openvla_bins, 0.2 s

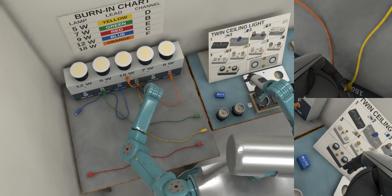R 500 -36 1392, 3 42 90, -27 -87 42, 96, tips 15 -12 123, 21 106 124, 4 106 125. L -41 -59 1514, -71 -28 65, -67 -3 -74, 1, tips 15 -36 124, 16 -59 126, 7 -45 62. Base. Camera 1445, -1 -36 -93

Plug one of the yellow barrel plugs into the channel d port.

128 128 128 128 128 128 255 128 128 128 128 128 128 128 128 128 128 128 128 128 128 128 1 129 123 126 130 133 126 128 128 128 128 128 128
